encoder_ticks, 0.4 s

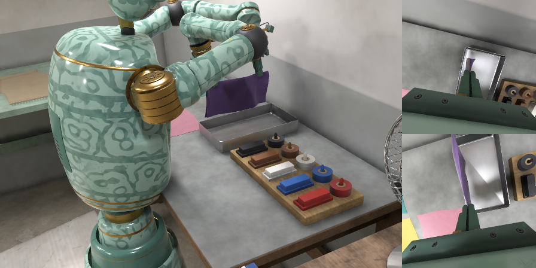R joints 112 -11 -88 93 123 -114 141, 402 131 189, 26 -1 -97, -1 -100 1, 2. L joints 114 28 -98 88 -117 99 -151, 582 129 187, 18 -1 -98, -1 -100 1, 2. Torso joints 256. Base. Camera -167 -1111 689, 34 83 -45, 91 -41 -8
3319,1925,1042,3101,3450,752,3655,2,3349,2368,929,3053,712,3179,327,2,256,0,0,2048

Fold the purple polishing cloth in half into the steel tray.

3282,1923,1015,3109,3401,776,3653,1,3315,2371,921,3063,695,3146,353,2,256,0,0,2048
